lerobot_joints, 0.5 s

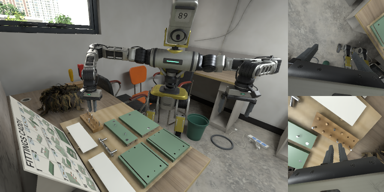R joints 108 77 -123 104 -89 74 14, 392 -403 88, 0 1 -100, 21 -98 -1, 17. L joints 129 81 -123 126 -82 91 -137, 330 330 191, 0 0 -100, 0 -100 0, 110. Torso joints 354. Base. Camera 1017 34 533, -88 -20 -43, -24 97 6
{"right_j1.pos": 108.3, "right_j2.pos": 77.0, "right_j3.pos": -122.6, "right_j4.pos": 104.1, "right_j5.pos": -89.3, "right_j6.pos": 74.3, "right_j7.pos": 14.0, "right_grip.pos": 15, "left_j1.pos": 129.4, "left_j2.pos": 80.7, "left_j3.pos": -123.2, "left_j4.pos": 125.7, "left_j5.pos": -81.8, "left_j6.pos": 91.2, "left_j7.pos": -136.6, "left_grip.pos": 100, "t1.pos": 353.6, "forward.pos": 0.0, "left.pos": 0.0, "turn_left.pos": 0.0}

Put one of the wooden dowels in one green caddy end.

{"right_j1.pos": 107.0, "right_j2.pos": 80.2, "right_j3.pos": -122.7, "right_j4.pos": 101.8, "right_j5.pos": -90.4, "right_j6.pos": 73.8, "right_j7.pos": 9.3, "right_grip.pos": 15, "left_j1.pos": 129.4, "left_j2.pos": 80.7, "left_j3.pos": -123.2, "left_j4.pos": 125.7, "left_j5.pos": -81.8, "left_j6.pos": 91.2, "left_j7.pos": -136.6, "left_grip.pos": 100, "t1.pos": 353.6, "forward.pos": 0.0, "left.pos": 0.0, "turn_left.pos": 0.0}
